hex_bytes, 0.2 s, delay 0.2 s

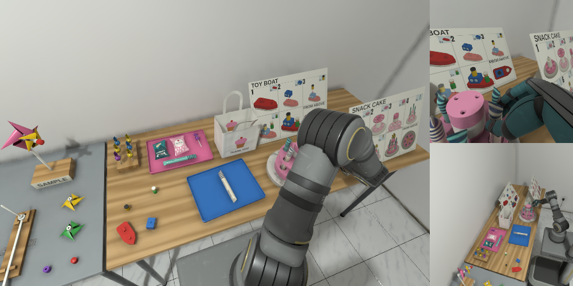R 382 603 486, -53 73 43, 63 0 77, 15, tips 14 24 105, 18 51 105, 4 51 105. Base. Camera 773, 0 75 66, 100 0 0

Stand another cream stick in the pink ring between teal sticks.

7CA7FA832800800800FF1800800800800800800800800800800800800
